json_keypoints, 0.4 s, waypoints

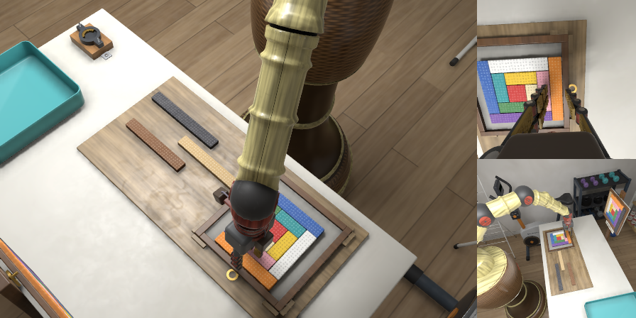R 736 115 58, 0 0 -100, 95 -32 0, 39. Base. Camera 1104 232 1093, -48 -19 -86, -42 90 3
{"arm": {"points": [736.0, 115.2, 178.0, 708.6, 124.4, 57.9, 764.1, 105.6, 58.1]}, "base": [0.0, 0.0, 0.000]}

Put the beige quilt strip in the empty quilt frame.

{"arm": {"points": [690.4, 71.8, 207.7, 662.8, 81.0, 87.6, 718.3, 62.2, 87.7]}, "base": [0.0, 0.1, 0.000]}
